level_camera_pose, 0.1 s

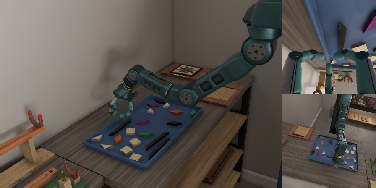R -156 733 1299, -37 88 -29, 36 -15 -92, 28, tips 0 -22 137, 19 11 136, -19 11 137. Base. Camera 791, -2 43 90, 100 5 0
R461683575463588471536485408028t500500500i500500500m500500500 B500500500

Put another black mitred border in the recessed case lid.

R464687570482596481560495420028m501500500
